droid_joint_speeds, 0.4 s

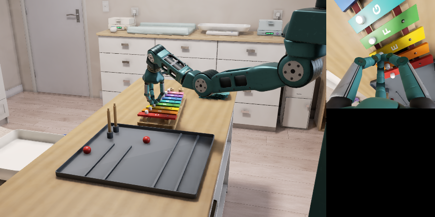R joints -7 65 49 -21 -79 -149, 716 33 862, 2 0 -100, -89 46 -2, 0, tips 0 -6 153, 7 4 151, -6 4 153. Torso joints 491. Base. Camera -369 960 1366, 69 -63 -35, -67 -74 0

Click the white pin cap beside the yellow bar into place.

[0.00, 0.01, -0.13, -0.01, 0.10, 0.04, 1.00, 0.000, 0.000, 0.000, 0.000, 0.000, 0.000, 0.000, 0.000, 0.000, -0.002, 0.000, 0.000, 0.000]
